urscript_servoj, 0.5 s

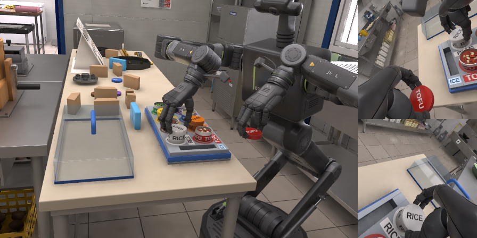R joints 107 15 -88 98 60 -86 81, 540 29 81, 0 0 -100, 100 4 0, 50, tips 15 14 124, 24 79 125, 7 78 125, -10 43 56, -22 42 51. L joints 102 63 -70 138 71 -94 72, 415 210 119, 0 0 -100, -100 0 0, 50, tips 16 -14 124, 24 -78 125, 7 -79 125, -10 -43 56, -22 -42 51. Torso joints 175. Base. Camera 1064 730 457, -56 -74 -37, -82 57 8
servoj([1.8589, 0.2656, -1.5411, 1.7150, 1.0493, -1.5081, 1.4161]) # right
rq_move(123) # right
set_thumb([0.015, 0.014, 0.124]) # right
set_index([0.024, 0.079, 0.125]) # right
set_middle([0.007, 0.078, 0.125]) # right
set_ring([-0.010, 0.043, 0.056]) # right
set_little([-0.022, 0.042, 0.051]) # right
servoj([1.7856, 1.0913, -1.2272, 2.4103, 1.2363, -1.6369, 1.2626]) # left
rq_move(123) # left
set_thumb([0.016, -0.014, 0.124]) # left
set_index([0.024, -0.078, 0.125]) # left
set_middle([0.007, -0.079, 0.125]) # left
set_ring([-0.010, -0.043, 0.056]) # left
set_little([-0.022, -0.042, 0.051]) # left
set_torso([0.175])
set_base([0.000, 0.000, 0.0000])

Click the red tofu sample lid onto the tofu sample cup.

servoj([1.8510, 0.2659, -1.5452, 1.7163, 1.0412, -1.5039, 1.4194]) # right
rq_move(155) # right
set_index([0.024, 0.079, 0.126]) # right
set_ring([-0.011, 0.042, 0.056]) # right
servoj([1.7845, 1.0913, -1.2280, 2.4100, 1.2349, -1.6361, 1.2623]) # left
rq_move(162) # left
set_thumb([0.019, -0.055, 0.112]) # left
set_index([0.022, -0.057, 0.121]) # left
set_middle([0.006, -0.058, 0.119]) # left
set_ring([-0.010, -0.043, 0.055]) # left
set_little([-0.021, -0.041, 0.052]) # left
set_base([0.000, 0.000, -0.0003])
